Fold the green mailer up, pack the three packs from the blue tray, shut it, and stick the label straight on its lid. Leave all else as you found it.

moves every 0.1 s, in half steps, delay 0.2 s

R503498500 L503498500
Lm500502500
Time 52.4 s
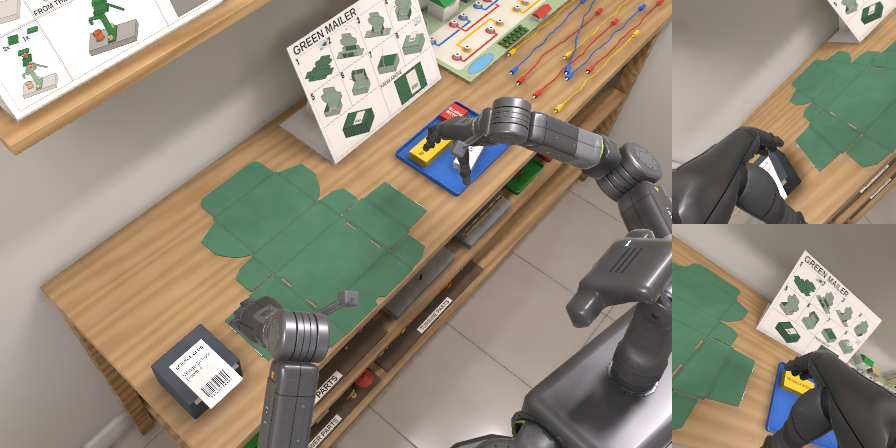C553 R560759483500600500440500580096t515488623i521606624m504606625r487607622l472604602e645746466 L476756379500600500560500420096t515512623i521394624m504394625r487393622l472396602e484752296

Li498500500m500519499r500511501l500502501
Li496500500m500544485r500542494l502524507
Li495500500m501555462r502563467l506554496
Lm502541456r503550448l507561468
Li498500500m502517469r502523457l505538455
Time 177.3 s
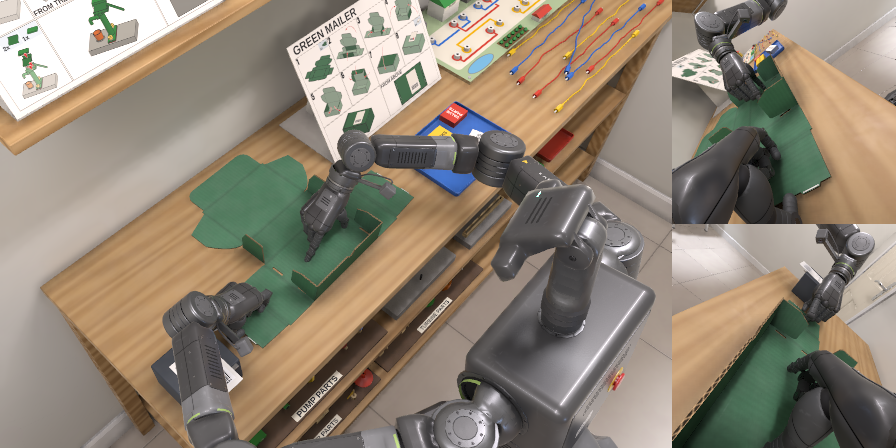C553 R497797460499600502434501425072t516488622i516607623m506543574r491540566l479539560e587759487 L460799411505600507442509419030t516485608i516424607m507456574r490460566l479461560e467744319

L516468520
Rt503507502i502506497 L522468524t500495497
Ri502506497 L524470527t499494497
L527474530t499494497
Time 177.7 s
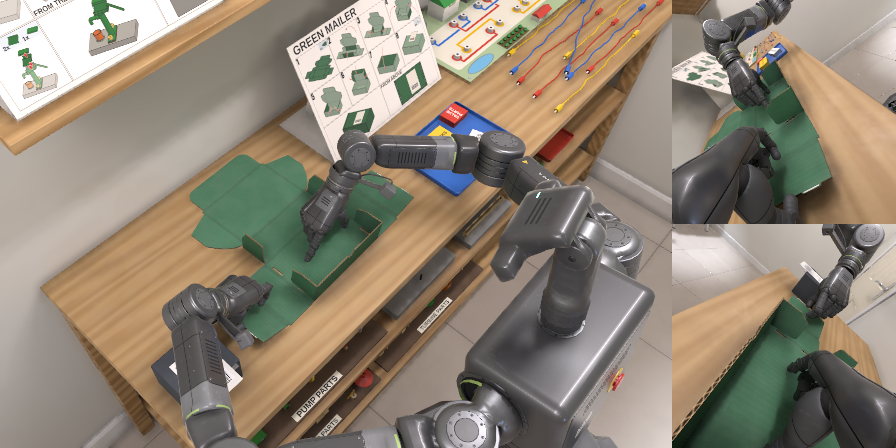C553 R497797459499600501434500425073t515486622i515606624m506543574r491540566l479539560e587759487 L461793412505600507442509419030t517485608i516424607m507456574r490460566l479461560e466741319

Ri502506497 L528482531
Ri502506497 L525488531
L508492509t500496498
L485496484t500498499e503496482
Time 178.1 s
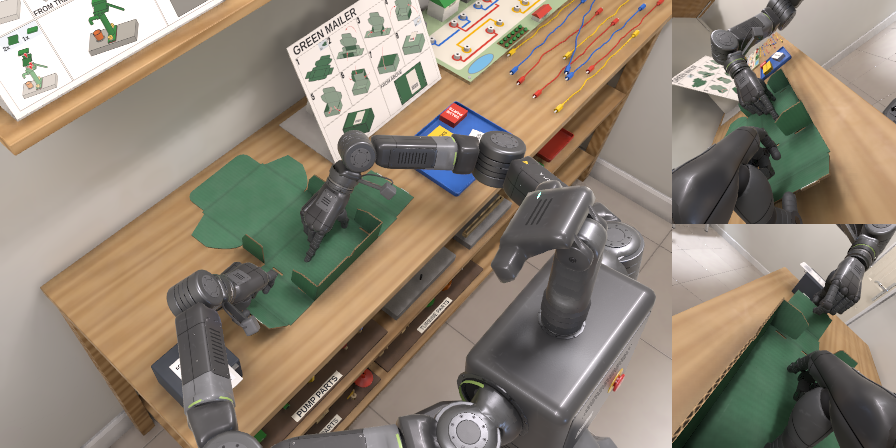C553 R497797459499600501434500425073t515487622i515606623m506543574r491540566l479539560e587759487 L465786416504600508442509419026t516481606i516424607m507456574r490460566l479461560e466739322

L471512467
L469526466503500497500t500503501
Ri502504498 L477546472505500496500t500504502
Ri502504498 L481550480506500495500
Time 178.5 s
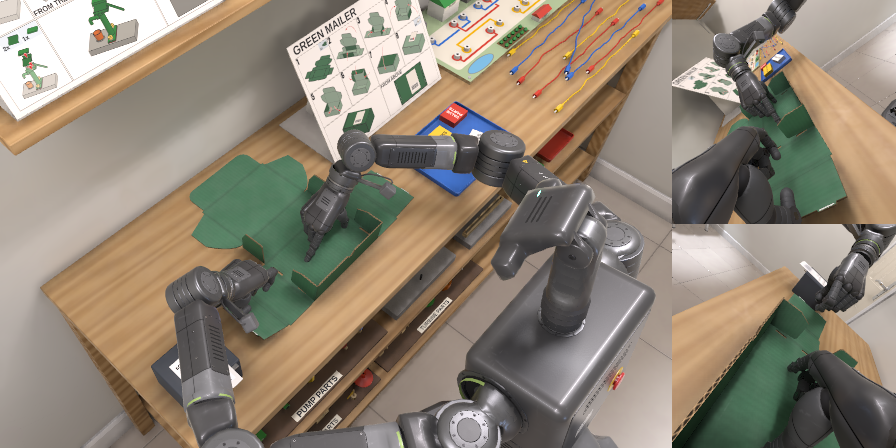C553 R497797460499600502434501425072t515488622i515607623m506543574r491540566l479539560e587759487 L462787413505600508441509420024t516479605i516424607m507456574r490460566l479461560e467740319

Ri502504498 L488536489505500496500t500502501
hold
Ri502504498
hold
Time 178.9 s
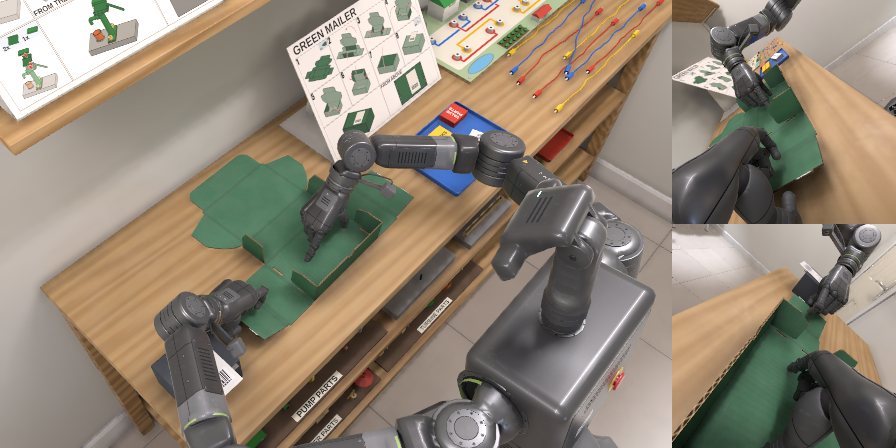C553 R497797459499600502434501425073t515487622i515607623m506543574r491540566l479539560e587759487 L459795409508599511442514420028t516483607i516424607m507456574r490460566l479461560e467744316

Ri502504498
Ri502504498
hold
Ri502504498 L503500503
Ri502504498
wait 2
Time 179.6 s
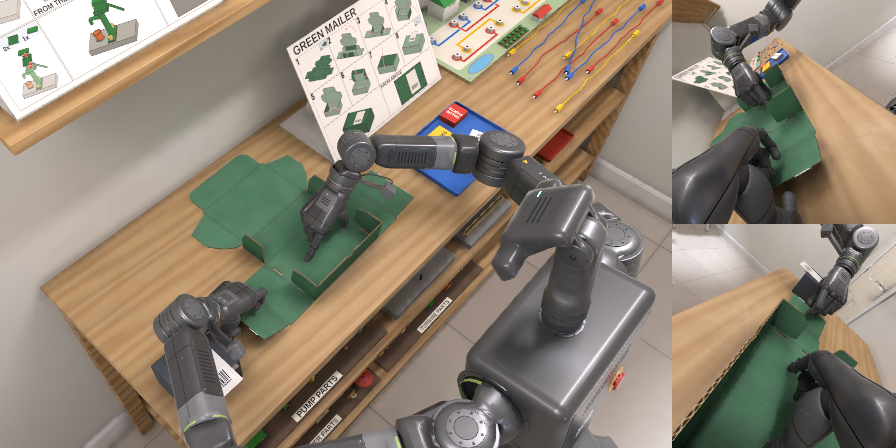C553 R497797459499600501434500425073t515487622i515606623m506543574r491540566l479539560e587759487 L459795409507599511442513420028t516483607i516424607m507456574r490460566l479461560e467744316

Ri501503498 L501516504502500499500
L503530507505500496500
L510526512505500496500
Ri502503498 L515506519505500496500
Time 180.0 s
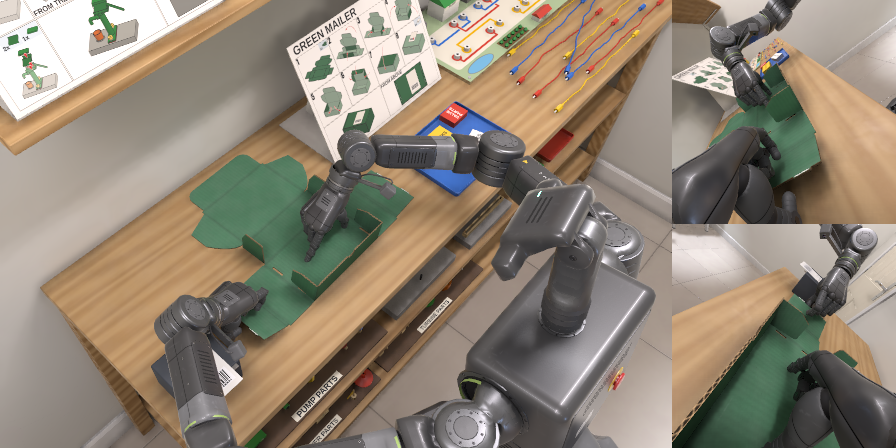C553 R497797459499600501434500425073t515487622i515606623m506543574r491540566l479539560e587759487 L459798409508599512442515420028t516483607i516424607m507456574r490460566l479461560e467746316

L519492523500500500500e498492510
L520486525500500500500t500502501i500498501e495488517
L524474532509500492500t500503502i500497502
L527464537523500484500t500502501i500498501
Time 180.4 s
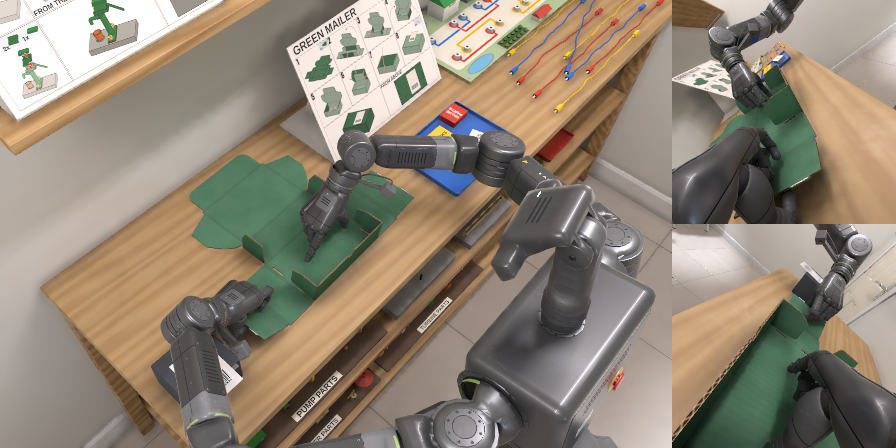C553 R497797459499600501434500425073t515487622i515606623m506543574r491540566l479539560e587759487 L463798413509599514442517420029t516483607i516423608m507456574r490460566l479461560e467745318

L533458538531500478500t499504505i499496505
L536456538531500478500t499504504
L542454536526504479500t498507508i499494508
L545456533520508484500t499502504i500498503
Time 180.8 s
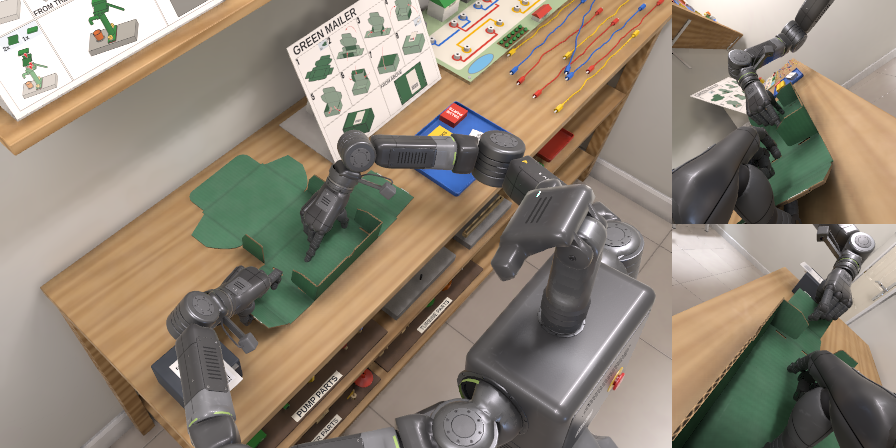C553 R497797459499600501434500425073t515487622i515606623m506543574r491540566l479539560e587759487 L469790420521593530445537425037t515489612i515418613m507456574r490460566l479461560e467749318

L549458532506510495500t499503508i500496508
L553464534492512506500t501498505i500498503
L559474537478512518500t502495507i500494507
L563488539470512524500t503488505i500498503
